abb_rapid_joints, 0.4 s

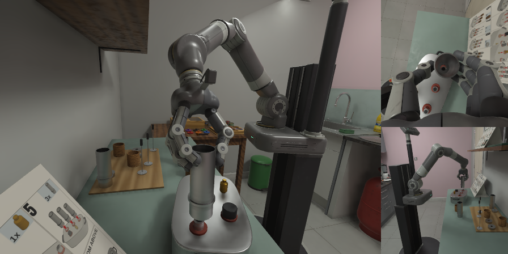R joints -8 36 51 93 -7 49 11, 423 550 270, -18 56 -81, 94 33 2, 46, tips 0 -33 176, 30 28 177, 0 36 179, -30 28 177. Torso joints 742. Base. Camera 446 896 419, 2 -97 -24, -100 -3 4
MoveAbsJ [-7.6,35.9,50.7,93.3,-7.4,49.3,11.2], vmax, fine, tool0;
g_MoveTo 45.8;
Set_thumb [0.0,-32.9,175.9];
Set_index [30.3,27.7,177.1];
Set_middle [0.0,36.2,179.0];
Set_ring [-30.3,27.5,177.2];
Set_torso [742.3];
Set_base [0.0,0.0,0.0];

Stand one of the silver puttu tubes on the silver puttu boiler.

MoveAbsJ [-8.8,36.3,49.3,94.5,-8.1,46.9,12.2], vmax, fine, tool0;
g_MoveTo 30.8;
Set_thumb [0.0,-23.6,173.5];
Set_index [30.3,27.1,176.9];
Set_middle [0.0,22.4,176.3];
Set_ring [-30.3,26.7,176.9];
